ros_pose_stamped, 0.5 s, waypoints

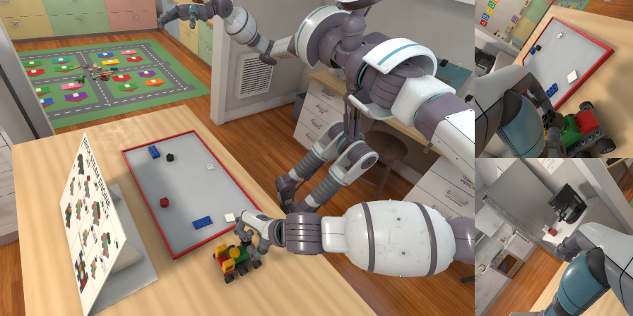R 628 -411 457, 53 81 -25, 82 -57 -8, 119, tips 21 -14 152, 30 130 154, 6 130 155. L 567 406 92, 32 3 -95, -24 97 -5, 13, tips 24 -34 133, 26 -80 135, 9 -56 79. Base. Camera 766 741 783, -29 -68 -67, -95 30 10
right_pose: {position: {x: 0.6277, y: -0.4107, z: 0.4575}, orientation: {x: -0.711, y: -0.344, z: -0.527, w: 0.315}}
right_gripper: {position: 0.1190}
right_thumb: {thumb_x: 0.0213, thumb_y: -0.0136, thumb_z: 0.1519}
right_index: {index_x: 0.0299, index_y: 0.1296, index_z: 0.1536}
right_middle: {middle_x: 0.0058, middle_y: 0.1303, middle_z: 0.1545}
left_pose: {position: {x: 0.5670, y: 0.4064, z: 0.0917}, orientation: {x: -0.121, y: 0.979, z: -0.005, w: 0.164}}
left_gripper: {position: 0.0128}
left_thumb: {thumb_x: 0.0244, thumb_y: -0.0344, thumb_z: 0.1331}
left_index: {index_x: 0.0260, index_y: -0.0796, index_z: 0.1352}
left_middle: {middle_x: 0.0088, middle_y: -0.0556, middle_z: 0.0791}
base: {forward: 0.0000, left: 0.0000, turn_left: 0.000}

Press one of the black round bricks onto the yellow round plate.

right_pose: {position: {x: 0.6285, y: -0.4112, z: 0.4568}, orientation: {x: -0.711, y: -0.344, z: -0.527, w: 0.315}}
right_thumb: {thumb_x: 0.0212, thumb_y: -0.0135, thumb_z: 0.1519}
left_pose: {position: {x: 0.5671, y: 0.4117, z: 0.0864}, orientation: {x: -0.121, y: 0.979, z: -0.001, w: 0.163}}
left_gripper: {position: 0.0000}
left_thumb: {thumb_x: 0.0264, thumb_y: -0.0504, thumb_z: 0.1267}
left_index: {index_x: 0.0288, index_y: -0.0627, index_z: 0.1278}
left_middle: {middle_x: 0.0089, middle_y: -0.0549, middle_z: 0.0796}
base: {forward: -0.0001, left: 0.0000, turn_left: 0.000}
